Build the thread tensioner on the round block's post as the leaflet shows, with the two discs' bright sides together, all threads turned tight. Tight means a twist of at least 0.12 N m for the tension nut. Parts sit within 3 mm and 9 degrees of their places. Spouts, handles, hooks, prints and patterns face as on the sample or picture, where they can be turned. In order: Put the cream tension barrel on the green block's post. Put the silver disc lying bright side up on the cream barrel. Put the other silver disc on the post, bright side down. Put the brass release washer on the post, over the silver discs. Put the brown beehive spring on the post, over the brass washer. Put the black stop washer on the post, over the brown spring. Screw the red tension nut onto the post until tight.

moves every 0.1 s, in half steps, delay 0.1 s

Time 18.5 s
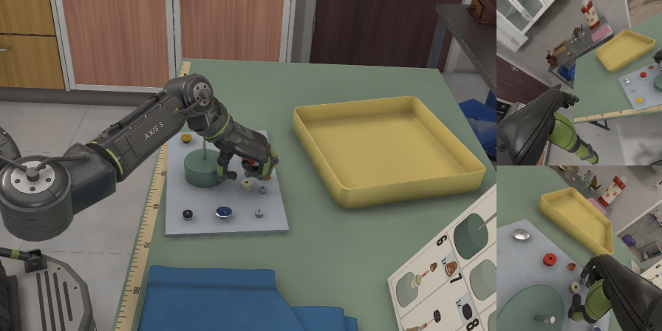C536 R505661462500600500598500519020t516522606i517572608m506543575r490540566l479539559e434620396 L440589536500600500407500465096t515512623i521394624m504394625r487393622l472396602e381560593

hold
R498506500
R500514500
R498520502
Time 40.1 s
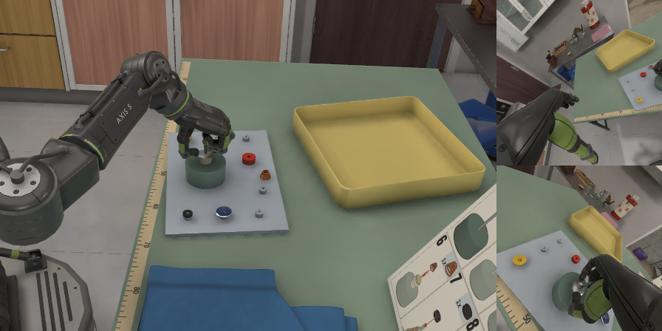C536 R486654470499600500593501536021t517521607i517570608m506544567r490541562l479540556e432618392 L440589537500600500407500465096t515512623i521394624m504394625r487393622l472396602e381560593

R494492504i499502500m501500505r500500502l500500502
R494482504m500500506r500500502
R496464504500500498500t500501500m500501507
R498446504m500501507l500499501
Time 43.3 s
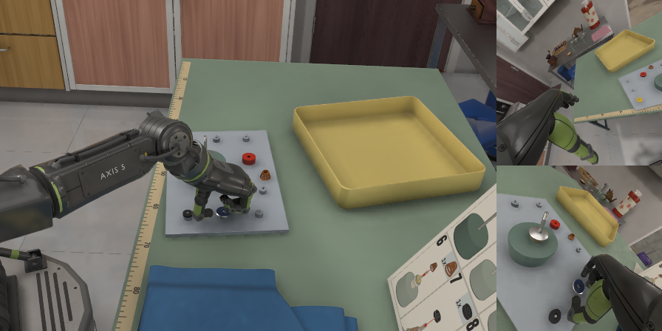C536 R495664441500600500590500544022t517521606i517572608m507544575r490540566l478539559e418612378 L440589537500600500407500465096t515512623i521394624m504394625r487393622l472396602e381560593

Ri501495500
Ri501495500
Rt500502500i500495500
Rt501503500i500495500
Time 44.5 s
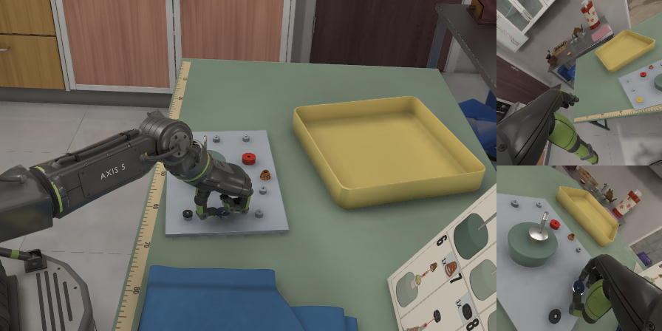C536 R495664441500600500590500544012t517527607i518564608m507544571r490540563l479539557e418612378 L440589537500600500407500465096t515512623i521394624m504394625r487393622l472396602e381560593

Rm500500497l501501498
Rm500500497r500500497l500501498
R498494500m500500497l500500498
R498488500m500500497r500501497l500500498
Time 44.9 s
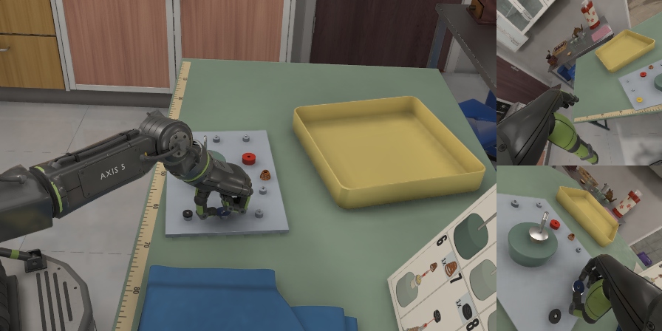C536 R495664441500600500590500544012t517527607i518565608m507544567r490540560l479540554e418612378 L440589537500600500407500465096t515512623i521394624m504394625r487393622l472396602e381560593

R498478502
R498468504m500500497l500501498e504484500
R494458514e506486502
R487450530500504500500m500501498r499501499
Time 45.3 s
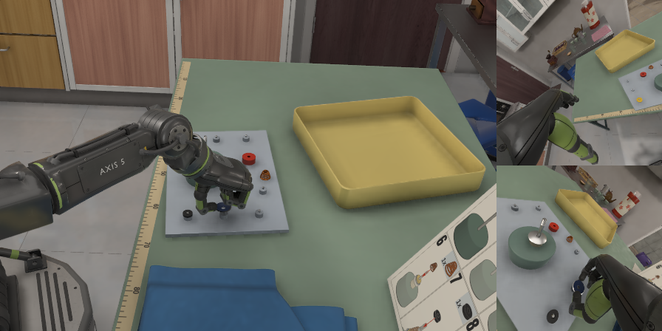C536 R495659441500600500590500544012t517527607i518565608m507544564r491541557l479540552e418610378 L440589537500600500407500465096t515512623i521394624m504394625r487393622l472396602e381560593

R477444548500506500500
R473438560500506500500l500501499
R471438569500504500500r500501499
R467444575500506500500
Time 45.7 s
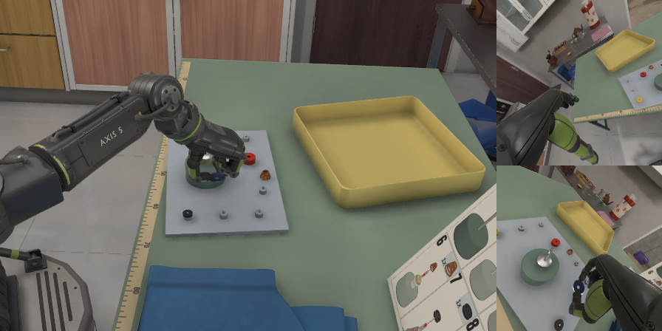C536 R490647452500600500592500540013t517527607i518565608m507545563r490542557l478541551e424611382 L440589537500600500407500465096t515512623i521394624m504394625r487393622l472396602e381560593

R467454573500506500500
R471466567500504500500
R477480554500504500500
R485494538
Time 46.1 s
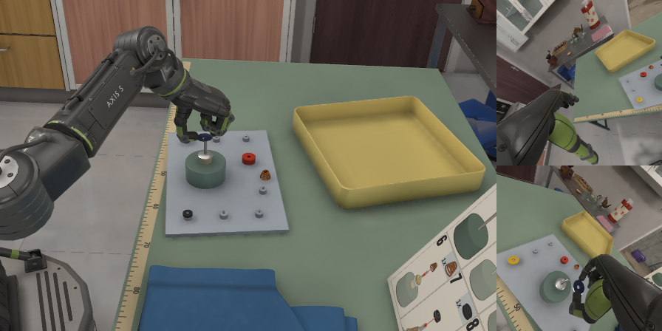C536 R484639466500600500593500537013t517527607i518565608m507545563r490542556l478542551e432613391 L440589537500600500407500464096t515512623i521394624m504394625r487393622l472396602e381560593

R492502522
R498504506
R502504500
R502504498
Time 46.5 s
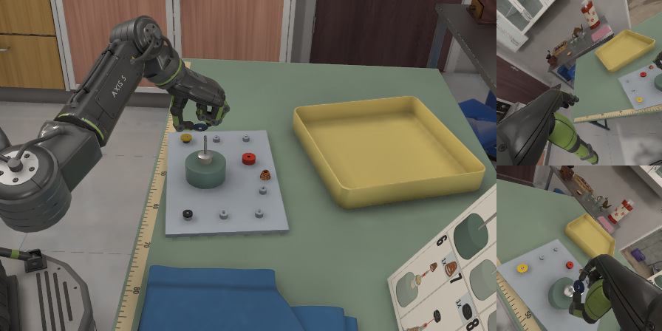C536 R483640470500600500593500536013t517527607i518565608m507545563r490542556l478542551e433613393 L440589537500600500407500465096t515512623i521394624m504394625r487393622l472396602e382560593

R500502500
hold
R498500502
hold
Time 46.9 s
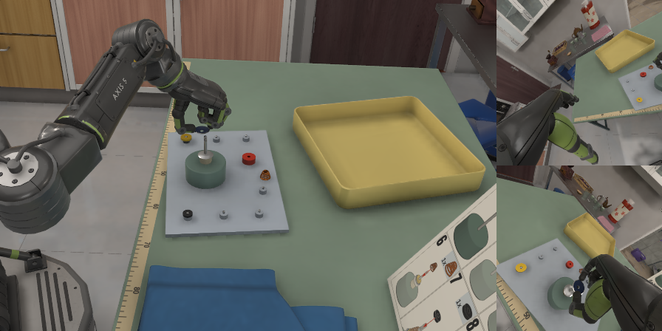C536 R484641470500600500593500536013t517527607i518565608m507545563r490542556l478542551e433614393 L440589537500600500407500465096t515512623i521394624m504394625r487393622l472396602e381560593

hold
hold
R502502500
R504506500
R504506498
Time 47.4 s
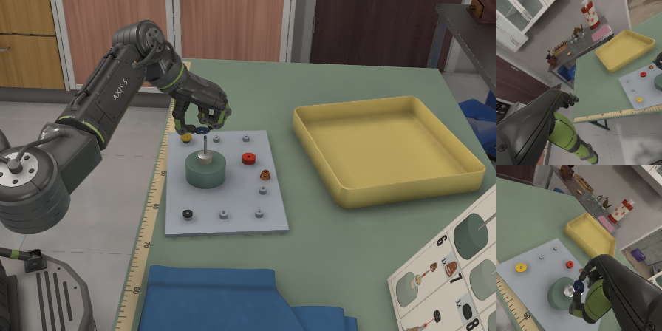C536 R484641470500600500593500536013t517527607i518565608m507545563r490542556l478542551e433614393 L440589537500600500407500465096t515512623i521394624m504394625r487393622l472396602e381560593

R502504498
R502502498
R500502500
R498504502
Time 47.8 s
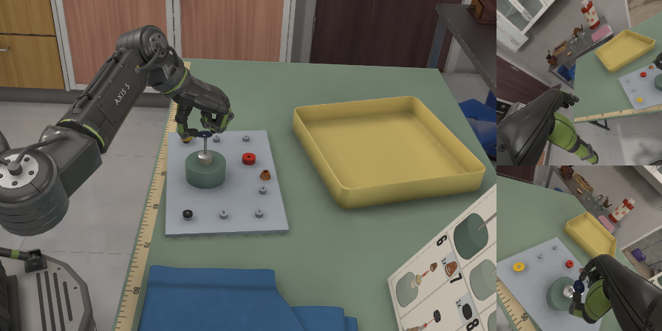C536 R485643469500600500593500536012t517527607i518565608m507545563r490542556l478542551e433614392 L440589537500600500407500465096t515512623i521394624m504394625r487393622l472396602e381560593

hold
R498500502
hold
hold
hold
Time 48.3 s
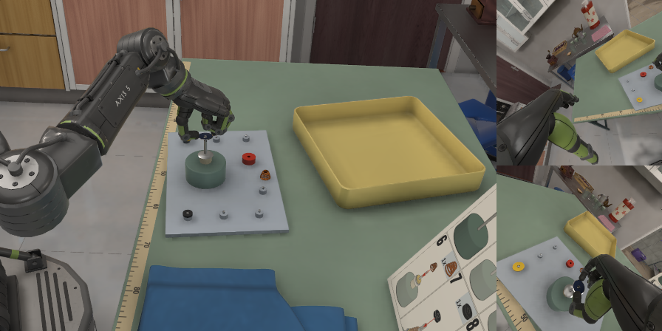C536 R485644470500600500593500536012t517527607i518565608m507545563r490542556l478542551e433615392 L440589537500600500407500465096t515512623i521394624m504394625r487393622l472396602e381560593

R498502500
R498508500
R498508500
R498506502
R498504502
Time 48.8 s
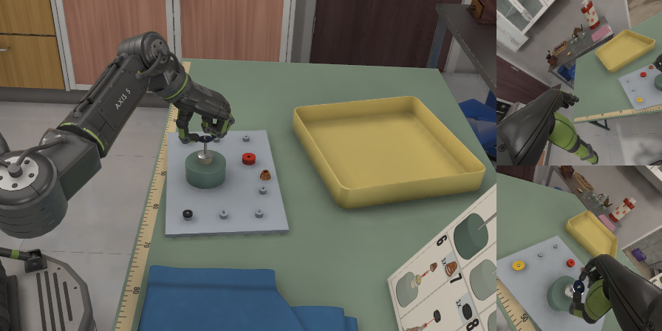C536 R485646469500600500593500536012t517527607i518565608m507545563r490542556l478542551e432615392 L440589537500600500407500465096t515512623i521394624m504394625r487393622l472396602e381560593

R498502502
R498500500
hold
hold
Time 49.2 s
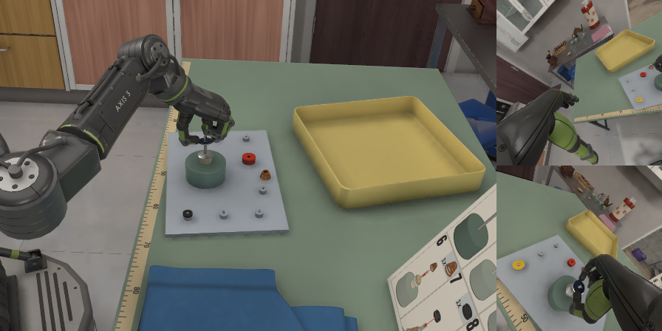C536 R485647469500600500593500536012t517527607i518565608m507545563r490542556l478542551e432616392 L440589537500600500407500465096t515512623i521394624m504394625r487393622l472396602e381560593

hold
R496504502
R496514502
R498520500
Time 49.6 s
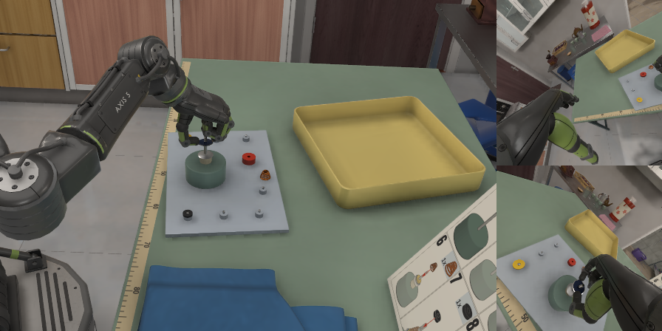C536 R485648470500600500593500536012t517527607i518565608m507545563r490542556l478542551e432616392 L440589537500600500407500464096t515512623i521394624m504394625r487393622l472396602e381560593

R498522500
R498516502
R498510502
hold
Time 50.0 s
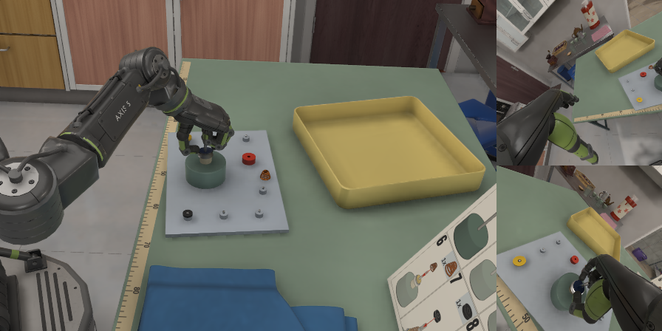C536 R486652470500600500593500536012t517527607i518565608m507545563r490542556l478542551e431618392 L440589537500600500407500465096t515512623i521394624m504394625r487393622l472396602e381560593

hold
hold
Rt501508497i501491496r500501500
Rt501504498i501495498
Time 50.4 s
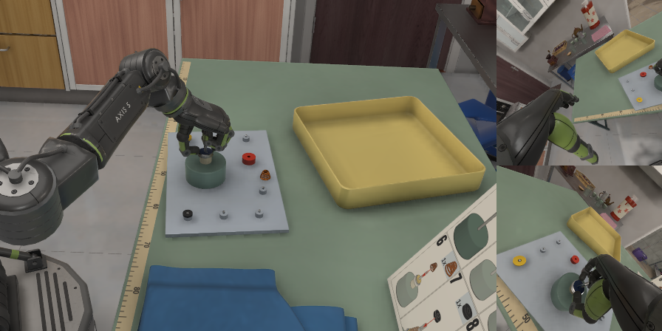C536 R486652470500600500593500536012t517527607i518565608m507545563r490542556l478542551e431618392 L440589537500600500407500465096t515512623i521394624m504394625r487393622l472396602e381560593

Rt500499500i500501500r500499500
Rt499497500i500502500r500499500
Rt499495501i500505500
Rt499491501i499510500m500499503r500499502l500499502
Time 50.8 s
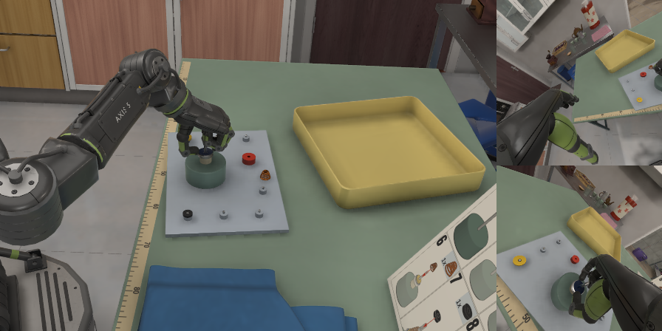C536 R486652469500600500593500536016t517525607i518567608m507545563r490542556l478542551e431618392 L440589537500600500407500464096t515512623i521394624m504394625r487393622l472396602e381560593

Rt500494500m500499505r500499504l500499503
Rt500498499i499503500m500497507l501498506
R498490502t500502499m500500510r500499506l500499504
R498476502t500503499m499501509
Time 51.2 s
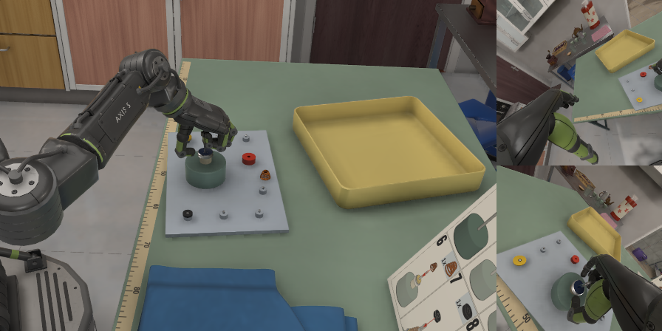C536 R485652470500600500593500536023t517520607i517573608m507542570r490541561l479540556e431618392 L440589537500600500407500465096t515512623i521394624m504394625r487393622l472396602e381560593

R496456504i500499499m499502509r500500504l500500502
R494440508m500501504r500500502e514474510
R487458530m500500499r500500502e522486526
R473500564m500500498l500500502e531512545
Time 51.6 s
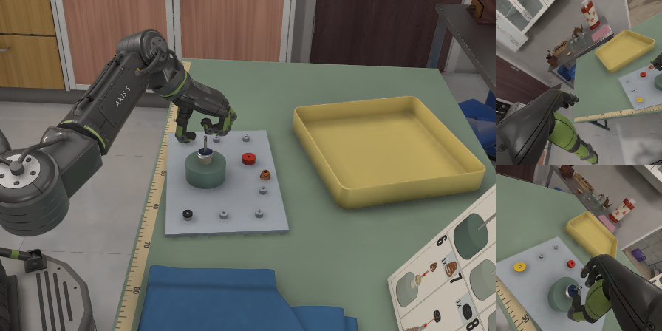C536 R484643472500600500593500536021t517522606i517572607m506544577r490540565l478540558e434614394 L440589537500600500407500464096t515512623i521394624m504394625r487393622l472396602e381560593

R462534589m500499497
R460544595
R462544589l501500501
R465544579
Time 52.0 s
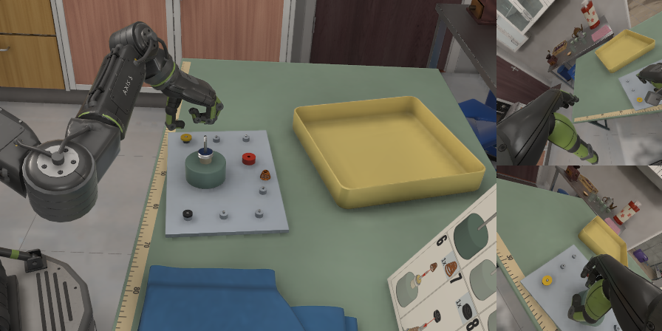C536 R477651491500600500593500536021t517522606i517572607m506543575r490540566l478540559e441621409 L440589537500600500407500464096t515512623i521394624m504394625r487393622l472396602e381560593

R473540556
R485534532
R492520512
hold
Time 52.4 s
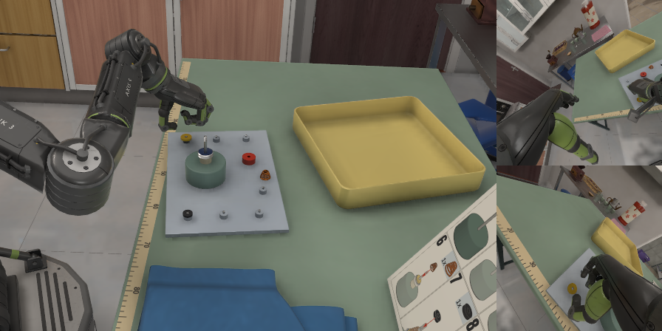C536 R473659500500600500593500536021t517522606i517572607m506543574r490540566l479540560e442626416 L440589537500600500407500465096t515512623i521394624m504394625r487393622l472396602e381560593

hold
hold
hold
R500510500
R502520500
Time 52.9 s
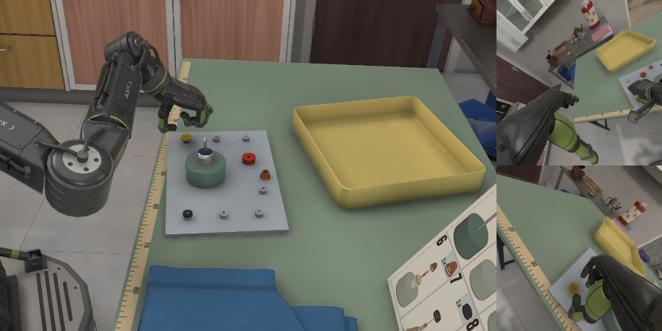C536 R473659500500600500593500536021t517522606i517572607m506543574r490540566l479540560e442627415 L440589537500600500407500465096t515512623i521394624m504394625r487393622l472396602e381560593

R500524498
R500520498500500500500
R498512500e500496498
Re502492498
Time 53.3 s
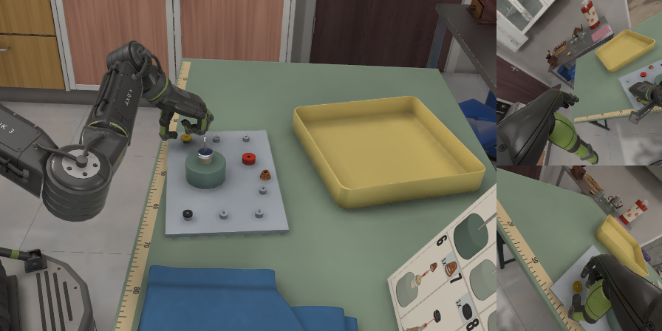C536 R474664499500600500593500536021t517522606i517572607m506543574r490540566l479540560e441628415 L440589537500600500407500465096t515512623i521394624m504394625r487393622l472396602e381560593

hold
R498498500
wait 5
R500498500
hold
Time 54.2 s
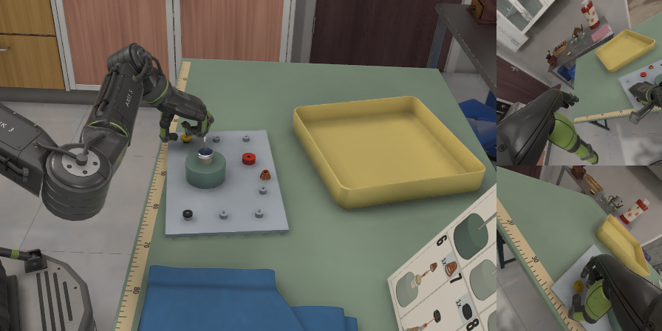C536 R474665499500600500593500536021t517522606i517572607m506543574r490540566l479540560e442628415 L440589537500600500407500465096t515512623i521394624m504394625r487393622l472396602e381560593

hold
hold
Rt501505500i501495500
R496496500
hold
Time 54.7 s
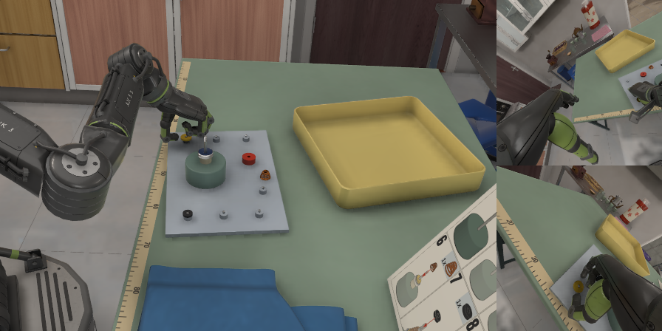C536 R474664499500600500593500536016t517525606i517569607m506543574r490540566l479540560e442628415 L440589537500600500407500465096t515512623i521394624m504394625r487393622l472396602e381560593

Ri500496500
Rt500501500i500496501
Rt499497500i500496500
Rt499496500i500495500
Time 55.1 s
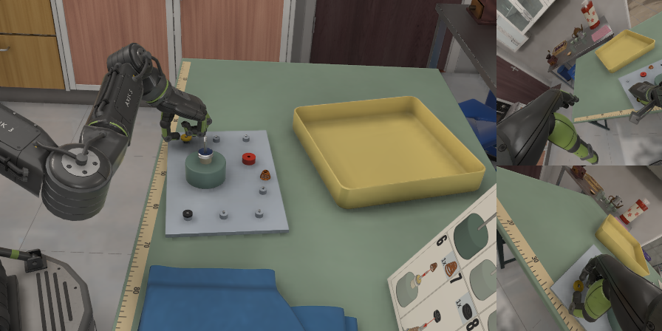C536 R474664499500600500593500536012t517527606i518564608m506543574r490540566l479540560e442628415 L440589537500600500407500465096t515512623i521394624m504394625r487393622l472396602e381560593

Ri501495500
Ri501495500
Rt500501500i500499500
Rt500505499i500497498m500500498r500500499l500500499
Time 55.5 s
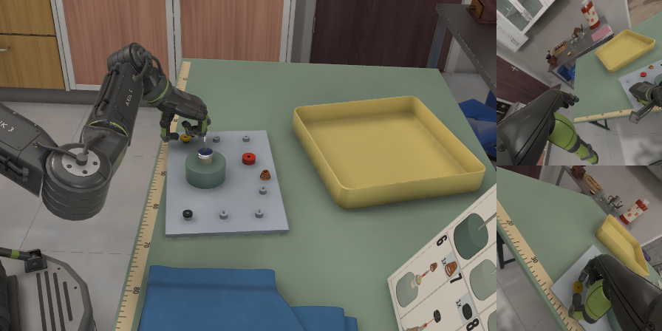C536 R474664499500600500593500536014t517524606i518561608m506543574r490540566l479540560e442627415 L440589537500600500407500465096t515512623i521394624m504394625r487393622l472396602e381560593

Rt501508498i501494496m500500497r500500497l500500497
Rt501509497i502492495m500500497
Rm500500497r500500497
Rt501508497i502489495m500500497r500500497l501501498
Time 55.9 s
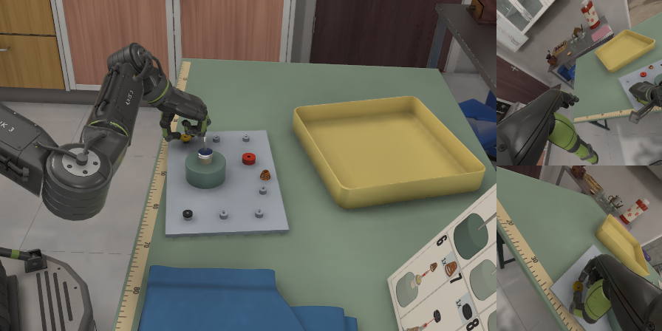C536 R474664499500600500593500536009t517529606i518562608m506543571r490540563l479540557e442627415 L440589537500600500407500465096t515512623i521394624m504394625r487393622l472396602e381560593

Rm500500497l501501498
Rm500500497r500500497l501501498
Rm500500497r500500497l500500498
hold
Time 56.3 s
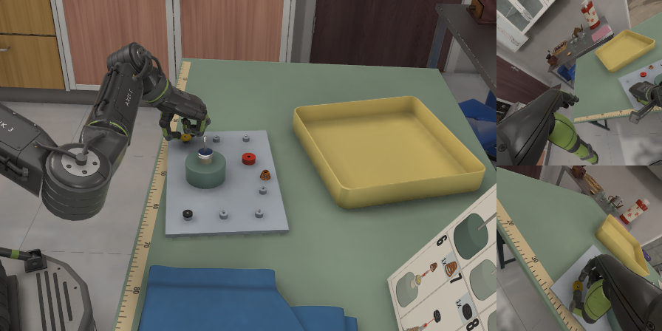C536 R474664499500600500593500536008t518530606i518563609m506543567r491540560l479541554e442627415 L440589537500600500407500465096t515512623i521394624m504394625r487393622l472396602e381560593

Rm500500497r500501497l500500498
hold
R498496502
R498490502m500501498r499501499l500501498
R500476498
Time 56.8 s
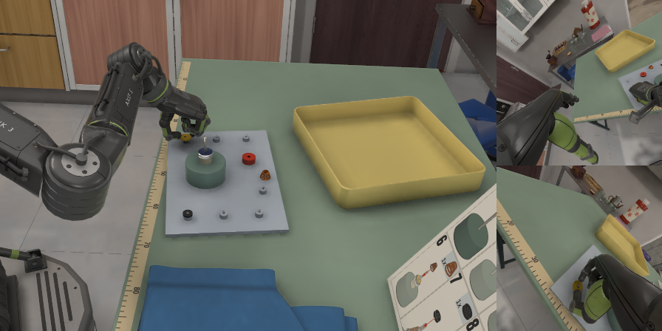C536 R474664499500600500593500536008t518530607i518562609m506543564r491541557l479541552e442627415 L440589537500600500407500465096t515512623i521394624m504394625r487393622l472396602e381560593

R502460494
R508450474t499507496m500501500r500502499
R513446450
R521442428
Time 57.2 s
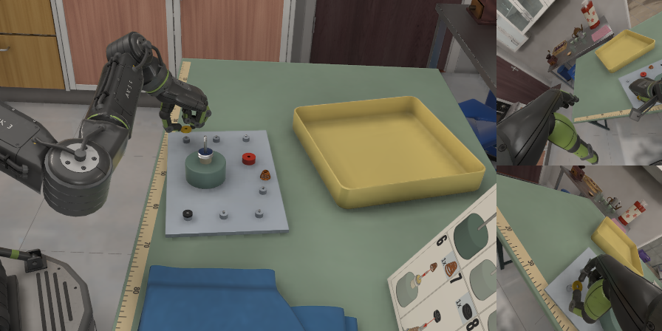C536 R475656496500600500593500536009t519530607i518562609m506545563r490542556l478542551e441623410 L440589537500600500407500464096t515512623i521394624m504394625r487393622l472396602e381560593

R525438418
R525440418
R523444426
R519460442
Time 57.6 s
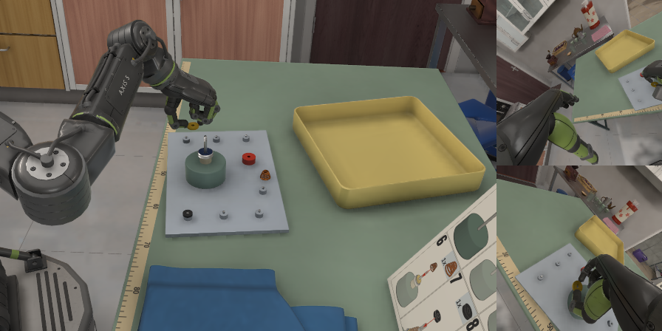C536 R480643478500600500593500536009t518530607i518562609m506545563r490543556l478542551e436615397 L440589536500600500406500465096t515512623i521394624m504394625r487393622l472396602e381560593

R513478460
R510492476
R506502488
R504504496
